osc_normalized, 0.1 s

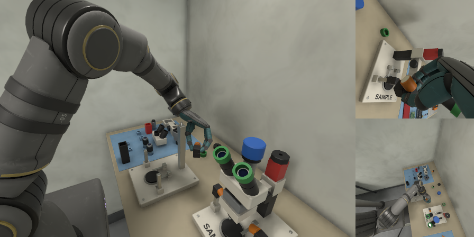R 454 88 986, -30 -43 -85, 82 -57 1, 16, tips 13 24 104, 17 53 105, 3 53 105. Base. Camera 218 -256 1284, 40 81 -44, 89 -45 -1

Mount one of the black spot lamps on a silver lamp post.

[-0.084, 0.048, 0.005, -0.006, 0.002, 0.087, 0.97, 0.000, 0.000, 0.000, 0.000, 0.000, 0.000, 0.000, 0.000, 0.000, 0.000, 0.000, 0.000]
